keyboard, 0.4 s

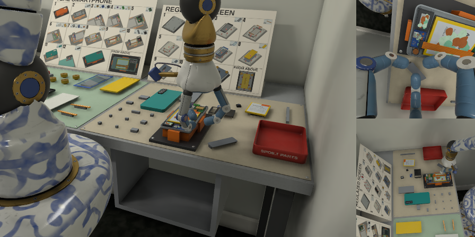R 52 274 560, 5 100 6, 59 -7 80, 26, tips 0 -21 132, 19 11 132, -18 11 132. Base. Camera 324, 1 42 91, 100 -3 0

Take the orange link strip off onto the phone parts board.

> a30 f2 w9 i2 q14 l1 x10 thumb 0 3 0 index -3 -1 0 middle 3 -2 0
